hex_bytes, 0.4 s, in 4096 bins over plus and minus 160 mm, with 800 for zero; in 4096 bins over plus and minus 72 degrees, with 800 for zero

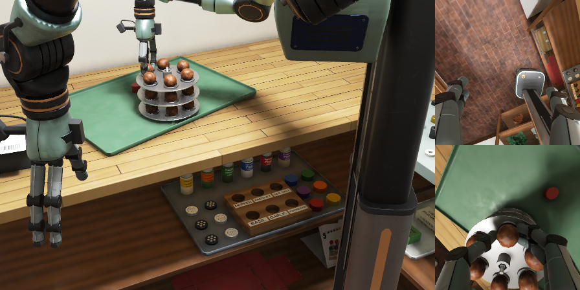R -210 629 1454, -2 99 -14, 9 14 99, 31, tips 0 -25 146, 12 23 147, -12 23 147. L -220 467 608, 0 100 0, 9 0 100, 126, tips 0 75 145, 12 -74 147, -12 -74 147. Base. Camera 1620, 0 52 85, 100 1 0

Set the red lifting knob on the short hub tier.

83D7EF73E7F57E37B5B108007D980180082A80280081D801800800800800800800000800800800800800800800800800800800800
